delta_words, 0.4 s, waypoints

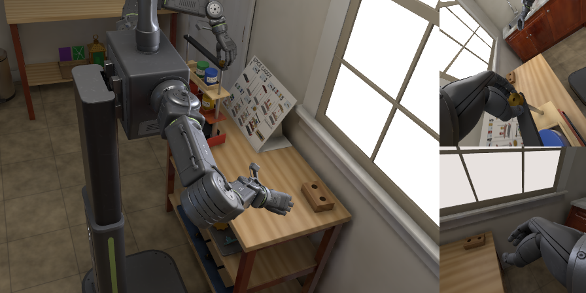R 283 938 925, 20 71 68, 96 0 -28, 24, tips 13 21 104, 18 58 106, 3 58 105, -11 58 103, -23 60 91. L 99 821 1543, 0 100 -1, -64 1 77, 22, tips 14 -22 104, 17 -58 105, 2 -55 106, -11 -51 102, -23 -53 92. Base. Camera 1240, 7 63 77, 99 -11 0

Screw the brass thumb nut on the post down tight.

R right 0 L left 1 cw 16 close 15t498484496i500510497m501506498r500500500l500500500
